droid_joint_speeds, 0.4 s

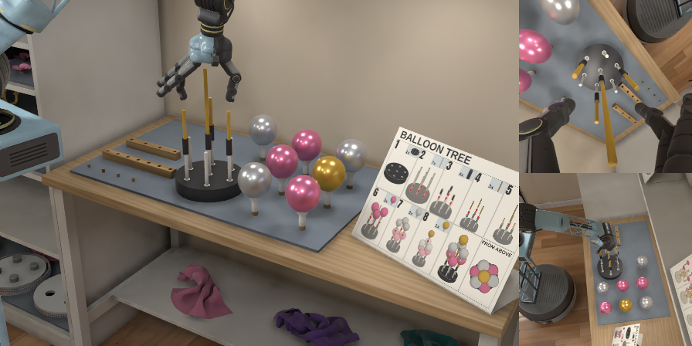R joints 37 40 44 107 -25 43 -123, 698 0 294, 2 17 -98, -78 63 9, 105, tips 0 -65 176, 30 125 157, 0 63 178, -30 123 159. Torso joints 610. Camera -535 -1323 910, 67 61 -43, 68 -74 0

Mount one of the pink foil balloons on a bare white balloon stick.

[0.05, -0.08, 0.08, -0.03, 0.07, 0.11, -0.03, 0.31, 0.000, 0.000, 0.000, 0.000, 0.000, 0.000, 0.000, 0.000, 0.000, 0.000, 0.000, 0.000, 0.000]
